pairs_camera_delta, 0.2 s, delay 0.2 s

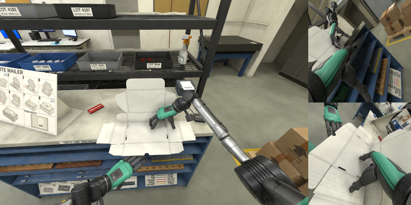R 45 129 631, -4 76 65, -100 -4 -2, 96, tips 15 -12 123, 23 102 126, 7 106 125, -10 40 66, -22 39 60. L -94 325 548, 24 46 85, -72 68 -16, 96, tips 15 36 106, 21 -130 107, 4 -130 108, -13 -131 105, -30 -124 85. Base. Head -8 36. Camera 710, 1 -78 -63

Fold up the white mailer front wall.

R: position x=+1 y=+18 z=+14 rotation rx=-1.4 ry=+1.5 rz=-1.4 thumb thumb_x=+2 thumb_y=+6 thumb_z=+2 index index_x=+0 index_y=+4 index_z=-2 middle middle_x=-5 middle_y=+8 middle_z=+0 ring ring_x=+0 ring_y=+0 ring_z=+0 little little_x=+0 little_y=+0 little_z=+0 | L: position x=-4 y=-54 z=-23 rotation rx=-2.4 ry=+1.2 rz=+3.6 thumb thumb_x=-1 thumb_y=-1 thumb_z=+1 middle middle_x=+0 middle_y=+0 middle_z=+0 ring ring_x=+0 ring_y=+0 ring_z=+0 little little_x=+0 little_y=-1 little_z=-1 | base forward=+0 left=+0 turn_left=+0.0
